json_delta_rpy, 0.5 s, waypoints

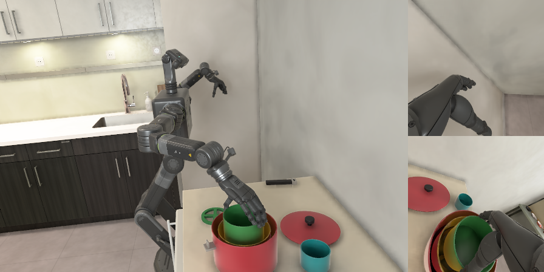R 298 -797 159, 0 0 -100, 83 -55 0, 96, tips 16 -20 119, 21 114 120, 4 114 122, -12 112 119, -28 104 102. L 244 547 272, 1 0 -100, -76 -65 0, 96, tips 15 12 123, 21 -106 124, 4 -106 125, -13 -107 122, -28 -104 102. Base. Camera 250 -1626 721, -6 94 -33, 100 4 -9

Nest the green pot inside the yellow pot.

{"right": {"position": {"x": 0.0, "y": 0.2, "z": -55.3}, "thumb": {"thumb_x": -2.6, "thumb_y": 22.2, "thumb_z": 5.0}, "index": {"index_x": -1.5, "index_y": -19.3, "index_z": 5.9}, "middle": {"middle_x": 1.1, "middle_y": -10.8, "middle_z": 2.0}, "ring": {"ring_x": 0.9, "ring_y": -7.6, "ring_z": 2.1}}, "left": {"position": {"x": 0.2, "y": 0.1, "z": 0.0}, "rotation": {"roll": -0.1, "pitch": 0.1, "yaw": 0.0}}}
